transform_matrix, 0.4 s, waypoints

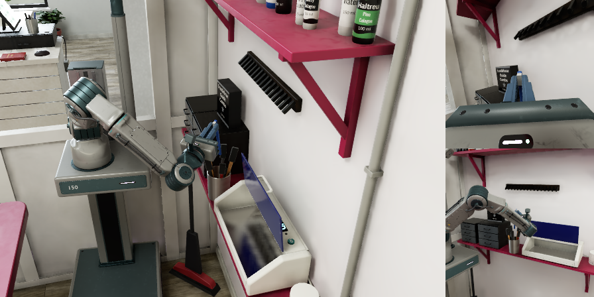R 326 439 315, -78 55 28, 57 82 -2, 8. Camera 1518 269 944, -85 14 -51, 16 99 1
matrix: 0.242 0.573 -0.783 0.326 -0.146 0.820 0.554 0.439 0.959 -0.020 0.281 0.315; gripper: 0.008

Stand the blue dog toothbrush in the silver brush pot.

matrix: 0.246 0.566 -0.787 0.324 -0.133 0.824 0.551 0.438 0.960 -0.031 0.278 0.211; gripper: 0.005
